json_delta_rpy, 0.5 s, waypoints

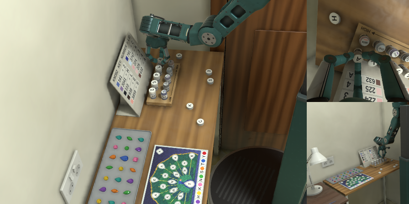R 543 -44 71, 0 0 -100, -20 98 0, 22, tips 0 -20 152, 18 10 152, -16 9 152. Base. Camera -205 1067 1258, 40 -55 -74, -86 -51 -9

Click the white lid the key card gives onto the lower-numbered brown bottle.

{"arm": {"position": {"x": 0.3, "y": 0.0, "z": -6.9}, "rotation": {"roll": 0.0, "pitch": -0.1, "yaw": 0.0}, "grip": 0.05, "thumb": {"thumb_x": 0.0, "thumb_y": 17.5, "thumb_z": -9.0}, "index": {"index_x": -22.5, "index_y": -14.0, "index_z": -14.5}, "middle": {"middle_x": 21.5, "middle_y": -12.0, "middle_z": -13.5}}}
